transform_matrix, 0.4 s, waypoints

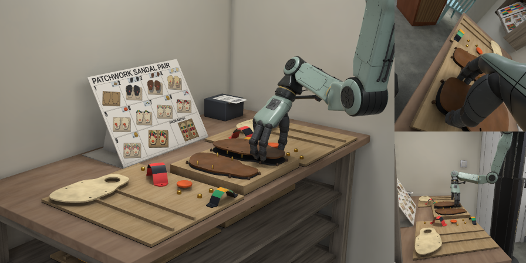R 324 -304 62, 3 -5 -100, 71 71 -1, 77, tips 20 8 149, 31 102 150, 8 106 150, -14 52 67. Base. Camera 491 1506 673, 3 -96 -29, -100 -3 1
matrix: -0.707 0.707 0.034 0.324 0.705 0.707 -0.050 -0.304 -0.059 -0.011 -0.998 0.062; gripper: 0.077; thumb: 0.020 0.008 0.149; index: 0.031 0.102 0.150; middle: 0.008 0.106 0.150; ring: -0.014 0.052 0.067
base: 0.000 0.000 0.000

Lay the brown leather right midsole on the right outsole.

matrix: -0.706 0.707 0.037 0.324 0.705 0.707 -0.052 -0.304 -0.063 -0.011 -0.998 0.048; gripper: 0.063; thumb: 0.021 0.045 0.143; index: 0.030 0.083 0.148; middle: 0.007 0.088 0.147
base: 0.000 0.000 0.001
